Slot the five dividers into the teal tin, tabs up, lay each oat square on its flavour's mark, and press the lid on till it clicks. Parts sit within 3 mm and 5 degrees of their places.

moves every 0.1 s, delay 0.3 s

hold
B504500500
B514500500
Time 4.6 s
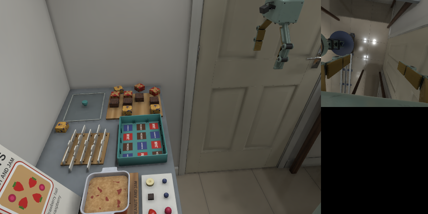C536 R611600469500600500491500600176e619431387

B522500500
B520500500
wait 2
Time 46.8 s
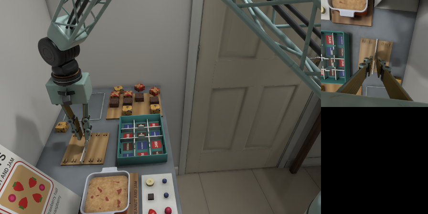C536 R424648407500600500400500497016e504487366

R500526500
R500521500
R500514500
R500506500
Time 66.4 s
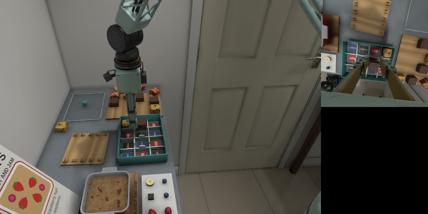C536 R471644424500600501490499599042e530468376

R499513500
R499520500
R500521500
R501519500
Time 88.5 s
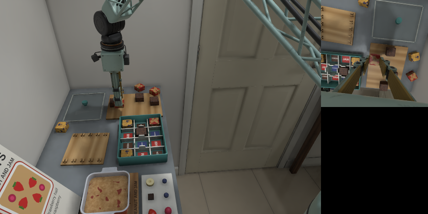C536 R452643458499600502493498600042e523489395

R517501451498498498500
R514501458
R510501470
R506501481
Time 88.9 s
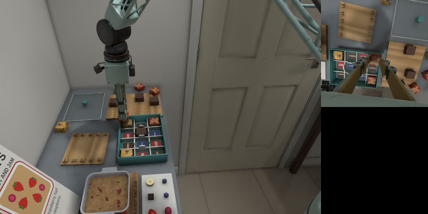C536 R460644435499600502491498600042e525476383

R502501492
hold
hold
R500500501
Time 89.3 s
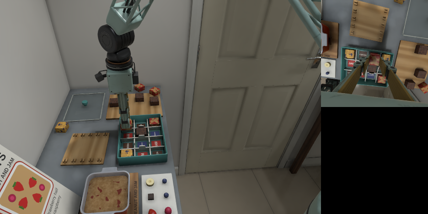C536 R464644423499600502490498599042e527471375

hold
R500500500499500500500
R500503500
R500509500
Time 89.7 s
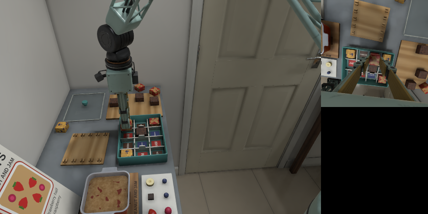C536 R464644423500600500490500599042e526471376

R500516500
R500521500
R500521500
R500518500
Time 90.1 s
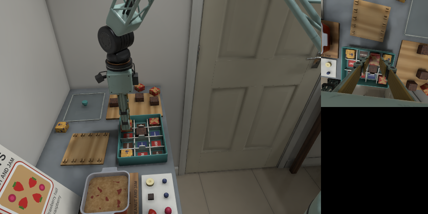C536 R464646423500600500490500599042e526472377

R500514500
R500511500
R500506500
R500503500
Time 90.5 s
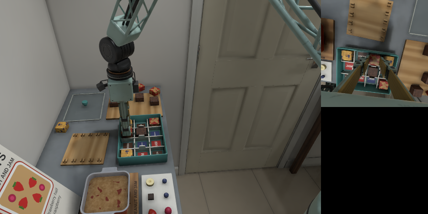C536 R464655423500600499490501599042e522477379

hold
hold
R500500500500500500505
hold
hold
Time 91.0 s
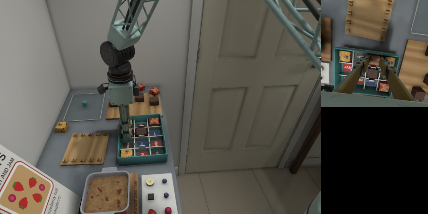C536 R464657423500600500490500599042e521479380

hold
R500496500
R500488500
R499479504
R495474512
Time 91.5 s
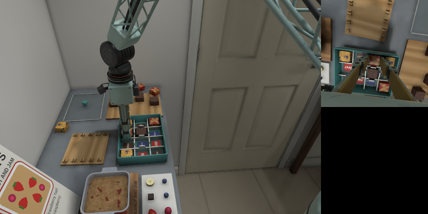C536 R464657423500600500490500599047e521479380

R490478524
R484488538500501500500
R480497547
R479502551500501500500
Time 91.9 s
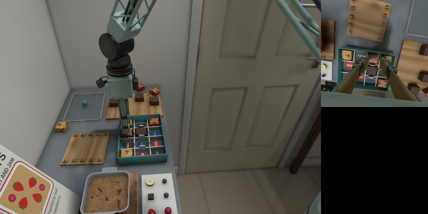C536 R463649425500600500490500599047e524475379

R479503551501501500500
R479504551
R478504551502501501500
R479504551
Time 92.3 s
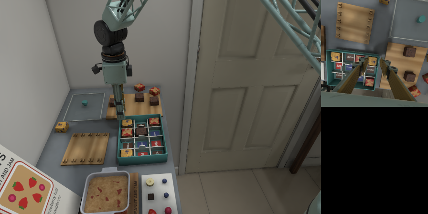C536 R456646443501600499491501600047e522483387

R481503548502501502500
R483503541
R487503532502501501500
R491503521502501501500
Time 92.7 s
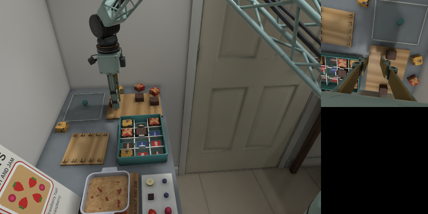C536 R447647464501600499492501600047e518497398

R494502511
R498500505
hold
R500501500
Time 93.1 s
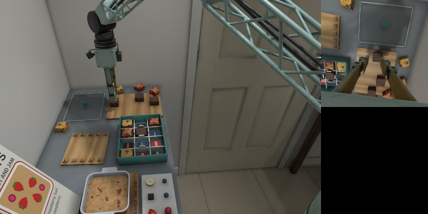C536 R442648477501600498493502600047e516509406

hold
R499503500500499500507
R499507502500497500500
R499512503500496500500
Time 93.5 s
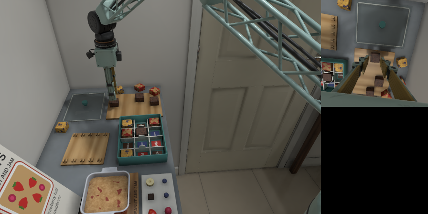C536 R441648479500600500494500600047e516509406

R500516503500496500500
R500515502500497500500
R500511501
R500505500
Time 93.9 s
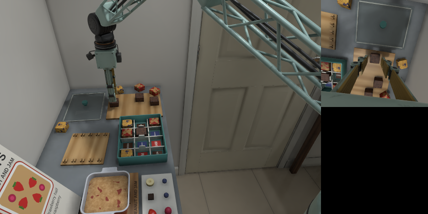C536 R441650479500600500490500600054e515511407

R500503500
hold
hold
hold
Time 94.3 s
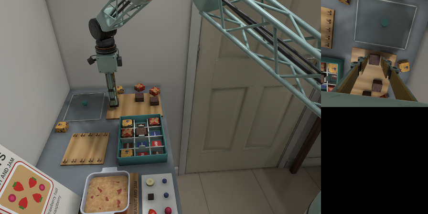C536 R441655480501600500487500599054e514514408

R500500500500500500486
hold
hold
hold
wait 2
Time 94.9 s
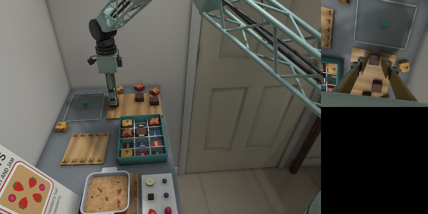C536 R441656480500600500487500599050e514514408

R500496500
R500488500
R501478496
R503469490
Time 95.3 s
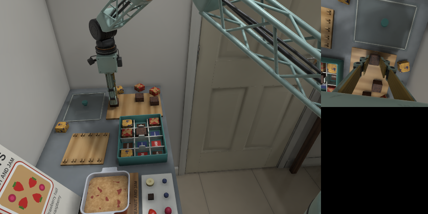C536 R441655480500600500487500599042e514513408

R507470478
R513481462500500500500
R517493450
R519498445
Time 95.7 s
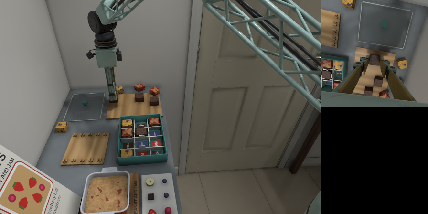C536 R442646477500600500487500599042e516508405

R520499446499501499500
R519501445
R519501445
R519501445
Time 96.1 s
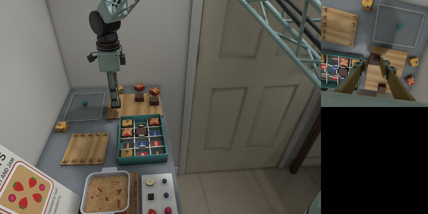C536 R448643460499600501487498599042e521490394

R519501445498501498500
R519501445
R518502449
R516501455
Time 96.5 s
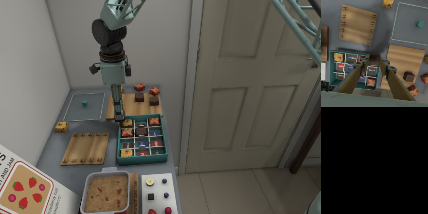C536 R457643434499600502489498599042e524477382

R512501465
R508501476
R505500487
hold
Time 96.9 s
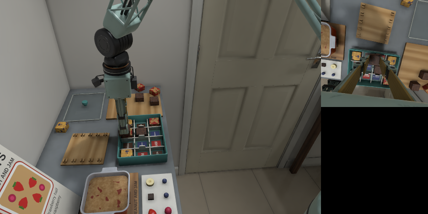C536 R463644415499600502489498599042e526469371

R500500499
hold
hold
R500499500499500500500
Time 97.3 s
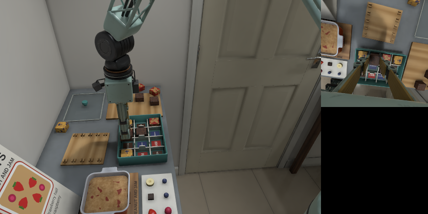C536 R465644408500600501489499599042e526466367

R500501500
R500506501
R499512500
R499518500
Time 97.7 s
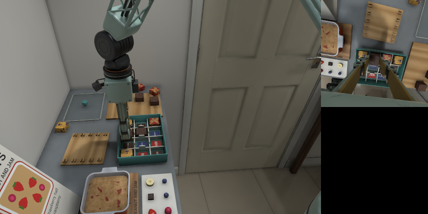C536 R465644408500600500489500599042e526467368

R500522500
R500521500
R500516500
R501511500
